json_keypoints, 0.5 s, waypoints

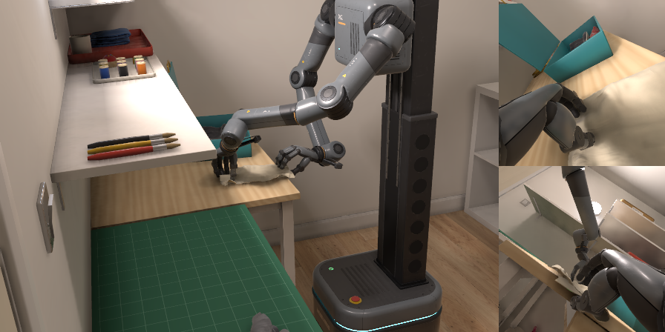R 369 -15 790, 83 14 -53, 53 9 85, 31, tips 17 22 124, 25 69 125, 6 69 125, -15 69 121. L 577 -35 798, 0 -3 -100, -21 98 -3, 41, tips 18 -17 123, 26 -75 124, 6 -74 124, -15 -69 121. Base. Camera 957 1779 1581, -23 -90 -38, -96 27 -6
{"right": {"points": [268.4, -31.4, 853.9, 355.2, -17.1, 768.5, 381.8, -12.6, 811.3], "thumb": [16.7, 21.7, 123.6], "index": [25.5, 68.6, 124.9], "middle": [5.6, 69.1, 124.9], "ring": [-14.5, 68.8, 121.0]}, "left": {"points": [577.3, -31.2, 917.6, 570.7, -5.5, 796.6, 583.4, -65.1, 798.6], "thumb": [17.6, -16.8, 123.1], "index": [26.1, -74.5, 124.1], "middle": [5.6, -74.0, 124.3], "ring": [-14.5, -68.6, 121.1]}, "base": [0.0, 0.0, 0.000]}

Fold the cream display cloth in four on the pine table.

{"right": {"points": [263.3, -31.7, 854.5, 354.1, -16.7, 775.5, 372.7, -13.5, 805.4], "thumb": [16.8, 30.5, 123.7], "index": [25.1, 61.0, 124.9], "middle": [5.6, 61.0, 124.9], "ring": [-14.2, 61.6, 121.0]}, "left": {"points": [577.6, -29.8, 914.5, 571.0, -4.4, 793.5, 583.7, -64.0, 795.7], "thumb": [16.7, -16.1, 123.3], "index": [26.3, -74.3, 124.0], "middle": [5.6, -74.5, 124.4], "ring": [-14.7, -68.5, 121.2]}}
